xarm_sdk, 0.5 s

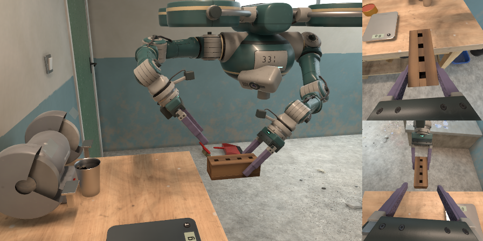R 355 -304 197, 6 63 -77, 100 -8 1, 80. L 356 -169 82, 0 -68 -73, -100 0 0, 60. Camera 1078 -477 497, -93 15 -33, 16 99 0
right.set_servo_cartesian([355.3, -303.6, 197.2, 179.1, -39.3, 86.1])
right.set_gripper_position(850)
left.set_servo_cartesian([355.8, -169.4, 81.9, -179.7, -43.1, -90.5])
left.set_gripper_position(635)

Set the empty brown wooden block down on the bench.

right.set_servo_cartesian([356.5, -292.4, 197.1, 179.8, -39.3, 90.2])
left.set_servo_cartesian([356.1, -169.3, 82.9, -179.7, -43.3, -90.4])
left.set_gripper_position(531)
